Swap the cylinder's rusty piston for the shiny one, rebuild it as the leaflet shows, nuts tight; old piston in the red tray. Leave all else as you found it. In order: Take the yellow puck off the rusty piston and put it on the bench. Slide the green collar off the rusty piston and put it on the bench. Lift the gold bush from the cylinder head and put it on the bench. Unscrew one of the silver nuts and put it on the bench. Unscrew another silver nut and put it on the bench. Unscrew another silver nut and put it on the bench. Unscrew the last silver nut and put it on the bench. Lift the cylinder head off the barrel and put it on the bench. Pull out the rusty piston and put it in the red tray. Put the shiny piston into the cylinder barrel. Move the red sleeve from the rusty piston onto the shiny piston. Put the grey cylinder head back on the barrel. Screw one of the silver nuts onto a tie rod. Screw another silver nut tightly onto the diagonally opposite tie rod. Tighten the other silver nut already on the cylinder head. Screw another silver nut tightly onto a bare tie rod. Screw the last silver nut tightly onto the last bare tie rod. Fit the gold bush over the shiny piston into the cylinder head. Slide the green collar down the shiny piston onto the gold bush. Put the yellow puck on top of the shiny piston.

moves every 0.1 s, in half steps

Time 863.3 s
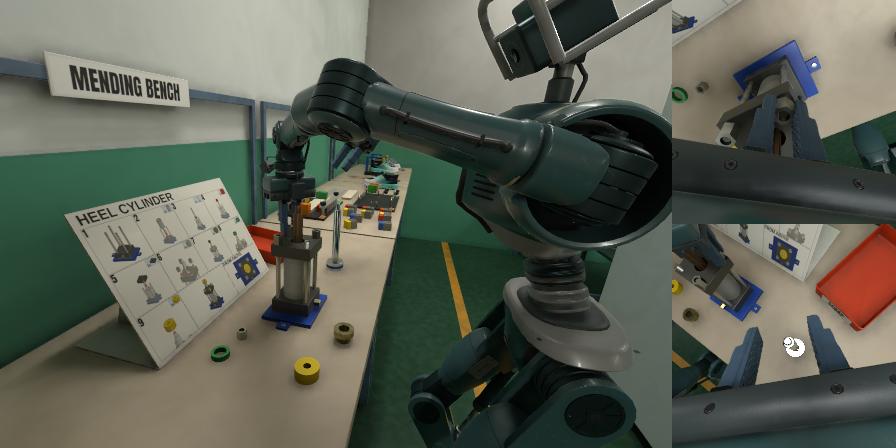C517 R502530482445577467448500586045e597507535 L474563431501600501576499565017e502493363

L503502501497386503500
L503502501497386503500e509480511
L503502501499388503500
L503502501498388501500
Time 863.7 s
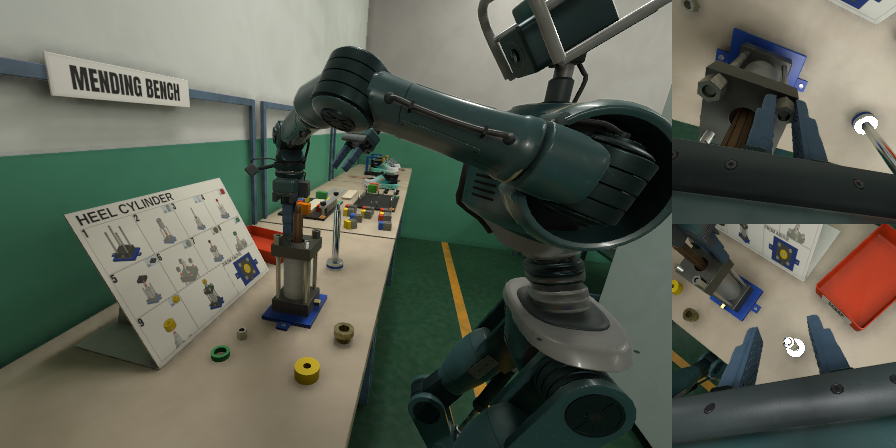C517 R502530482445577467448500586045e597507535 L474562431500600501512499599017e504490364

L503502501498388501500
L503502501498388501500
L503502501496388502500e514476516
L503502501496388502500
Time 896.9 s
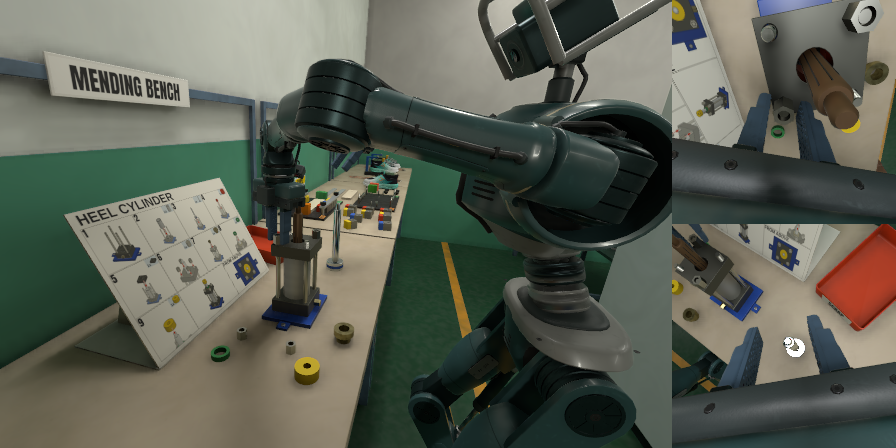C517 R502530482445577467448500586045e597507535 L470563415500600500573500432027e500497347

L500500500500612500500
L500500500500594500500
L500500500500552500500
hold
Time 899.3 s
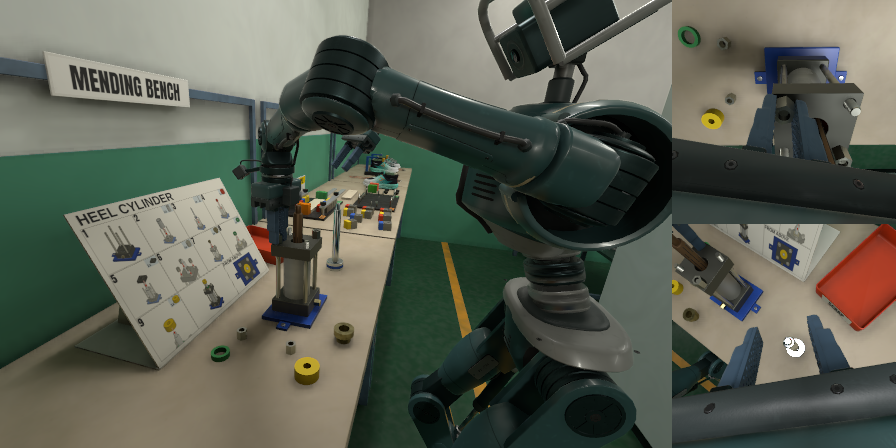C517 R502530482445577467448500586045e597507535 L470562415501600501537499593017e501491349

L501502502497388503500
L501502502499388503500
L501502502498388501500
L501502502498388501500e510476518
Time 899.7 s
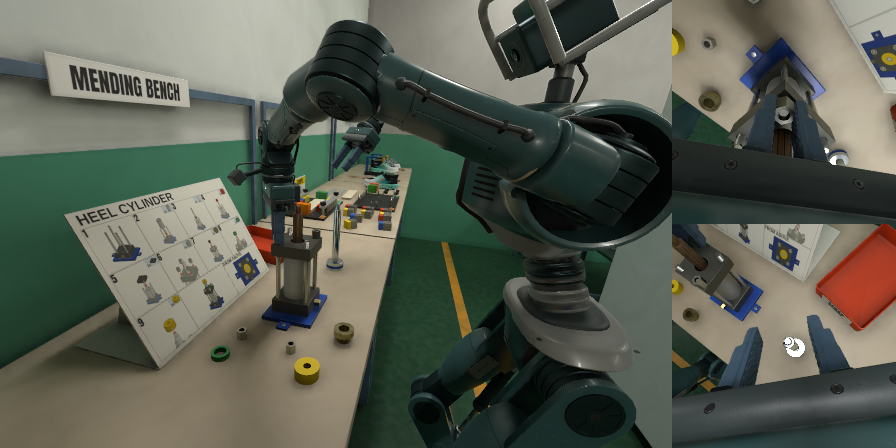C517 R502530482445577467448500586045e597507535 L470562415501600501455499589017e503487351

L501502502496388502500
L501502502496390502500
L501502502498424501500
L501502502498468501510
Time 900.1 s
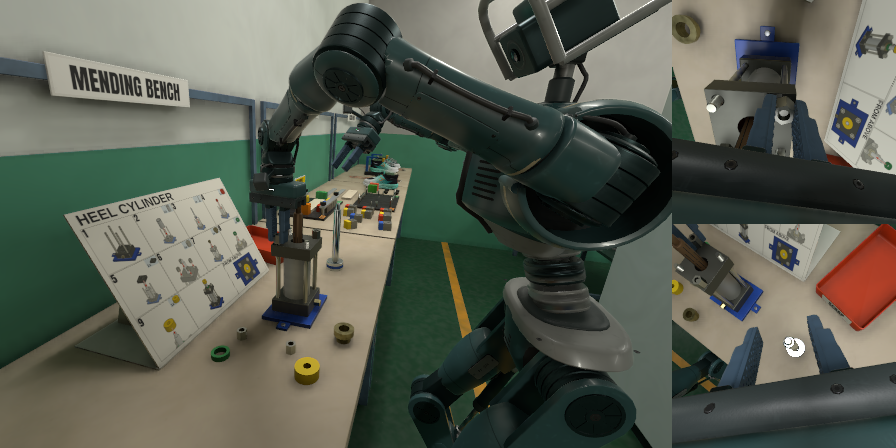C517 R502530482445577467448500586045e597507535 L470562415500600501407500537017e504482353

hold
L500500500498504501500
L499498498500538500500
L499498498500582500500
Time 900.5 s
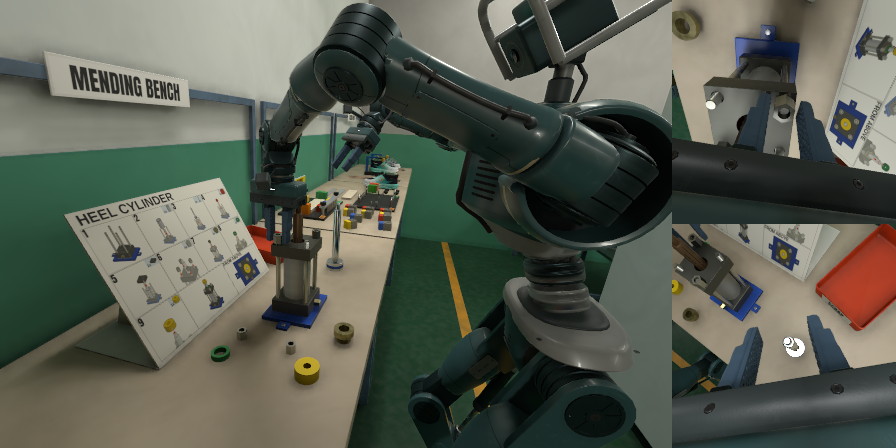C517 R502530482445577467448500586045e597507535 L470562415500600500410500544027e504483353

L499500498499608498500
L500500500499612498500
L500502500500612500500
L500500500500614500500
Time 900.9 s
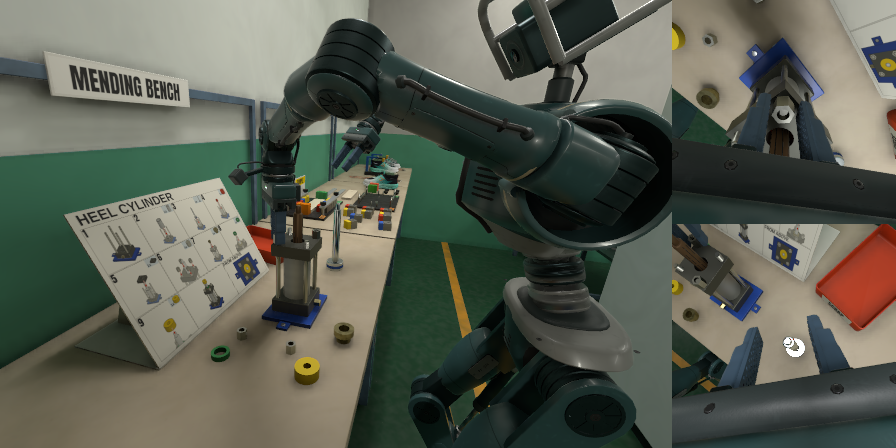C517 R502530482445577467448500586045e597507535 L470562415500600500471500596027e502487351

L500500500500612500500
L500500500499612498500e497512493
L500500500499614498500
L501500502501612497500
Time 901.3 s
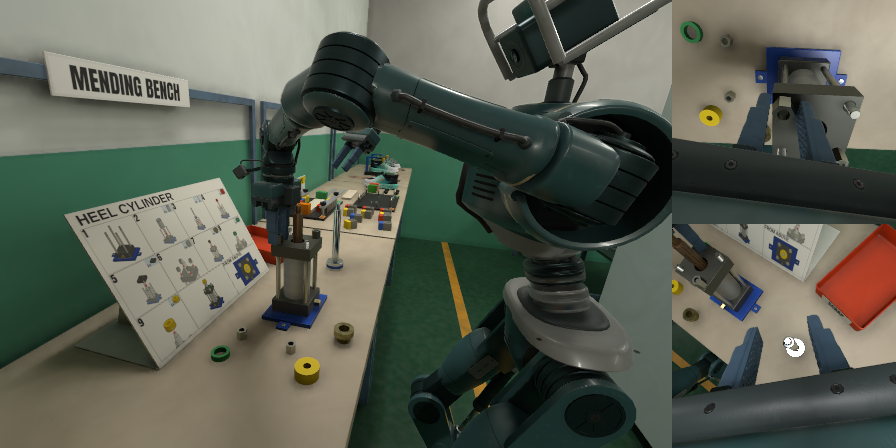C517 R502530482445577467448500586045e597507535 L470562415500600500551500586027e501490349

L500500500501612497500
L500500500500612500500
L500500500500612500500
L500500500500612500500e497510497
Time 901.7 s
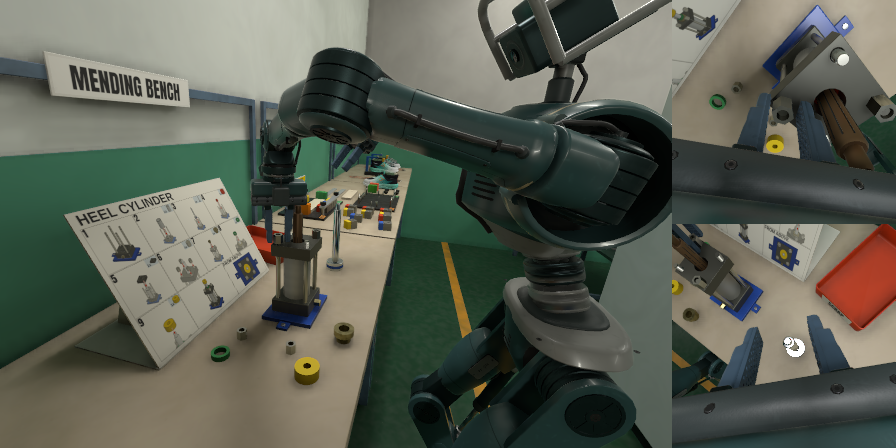C517 R502530482445577467448500586045e597507535 L471562415500600500596500529027e500494348

L498500501499612498500
L500502500499612498500
L501502502501614497500
L500500500502614499500
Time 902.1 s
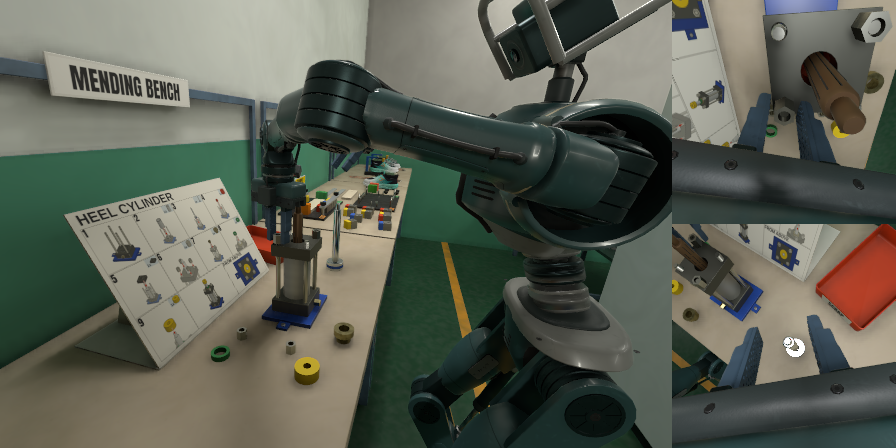C517 R502530482445577467448500586045e597507535 L470562415500600500580500440027e500497347

L500500500500612500500e499506498
L500498500500610500500
L501498502499576498500
L500500500499532498500
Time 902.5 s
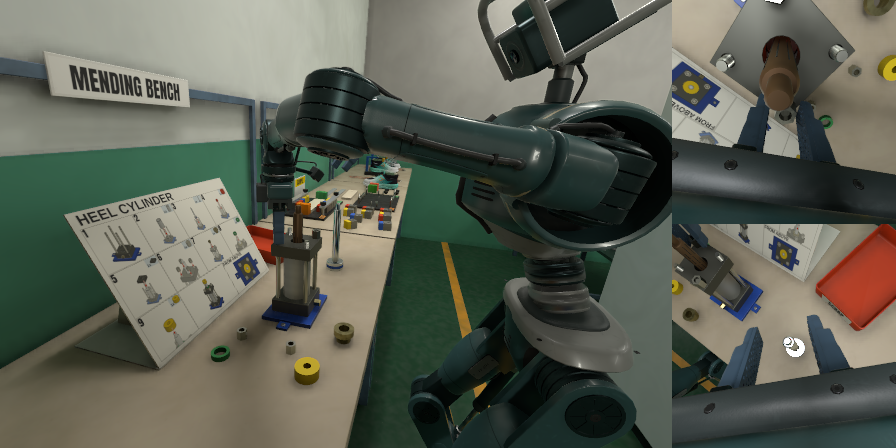C517 R502530482445577467448500586045e597507535 L470562415500600500520500402027e499499346

L500502500500506500500
L500500500500500500473
hold
L500500500
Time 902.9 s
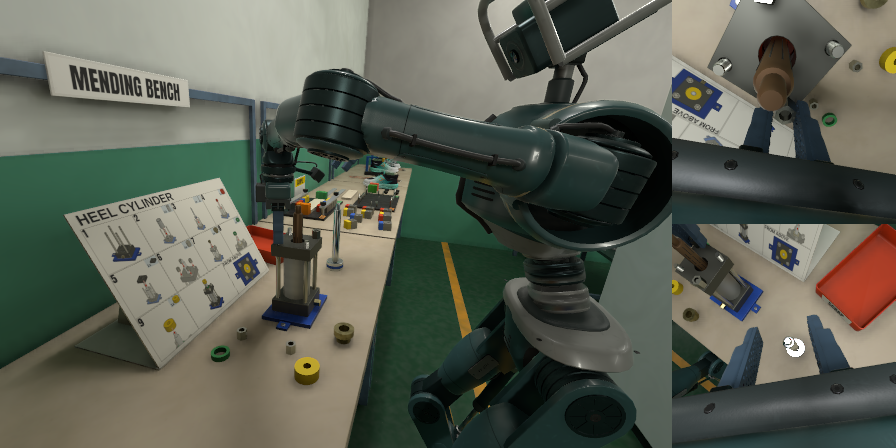C517 R502530482445577467448500586045e597507535 L470562415500600500517500401018e499499346

hold
hold
hold
L499500503501452502500
